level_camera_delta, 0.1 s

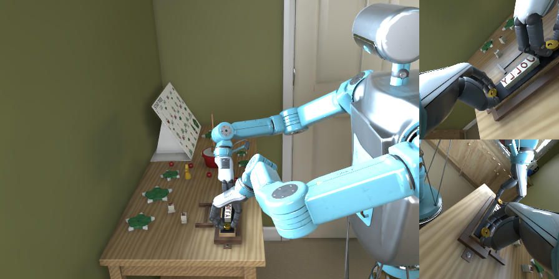R 22 680 1110, 1 100 1, -8 1 -100, 18, tips 14 30 124, 24 64 125, 6 64 125. L 8 680 949, 0 100 0, 100 0 -9, 19, tips 16 -29 124, 24 -63 126, 6 -63 125. Base. Camera 729, -3 38 92, 100 7 0

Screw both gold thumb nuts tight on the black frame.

R500501499500553501485t503512497i499495499m500495498 L500500500500552499484t500489497i499505498m500504498 B500500500
